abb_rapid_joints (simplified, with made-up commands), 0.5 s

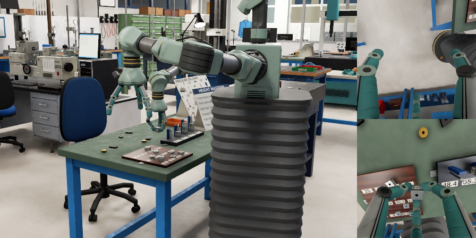R joints 88 36 -108 97 -119 84 8, 508 -188 92, 0 0 -100, -87 -49 0, 25, tips 0 -19 147, 18 10 147, -19 11 147. L joints 115 71 -103 106 -121 121 -96, 424 420 304, 0 0 -100, 0 -100 0, 142, tips 0 82 147, 71 -41 147, -71 -41 147. Torso joints 430. Base. Camera -39 1744 582, 22 -95 -22, -97 -22 1
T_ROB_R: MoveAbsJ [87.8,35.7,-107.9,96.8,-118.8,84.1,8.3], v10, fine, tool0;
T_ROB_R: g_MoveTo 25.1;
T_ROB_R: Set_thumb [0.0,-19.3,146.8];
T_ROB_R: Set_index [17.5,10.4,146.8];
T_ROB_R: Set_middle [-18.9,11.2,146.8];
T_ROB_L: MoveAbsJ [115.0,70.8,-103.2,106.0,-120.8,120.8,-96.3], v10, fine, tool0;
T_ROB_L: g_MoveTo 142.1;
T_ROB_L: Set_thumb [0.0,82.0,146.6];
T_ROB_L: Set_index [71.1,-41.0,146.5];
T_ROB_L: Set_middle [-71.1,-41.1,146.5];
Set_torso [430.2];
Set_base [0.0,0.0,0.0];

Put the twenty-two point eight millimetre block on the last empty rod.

T_ROB_R: MoveAbsJ [92.0,50.6,-111.7,105.0,-118.0,83.2,-8.9], v200, fine, tool0;
T_ROB_R: g_MoveTo 10.2;
T_ROB_R: Set_thumb [0.0,-11.4,143.7];
T_ROB_R: Set_index [8.2,4.6,142.7];
T_ROB_R: Set_middle [-9.7,6.1,142.8];
T_ROB_L: MoveAbsJ [114.9,70.7,-103.2,105.9,-120.8,120.7,-96.4], v10, fine, tool0;
Set_base [-0.2,-0.1,0.0];
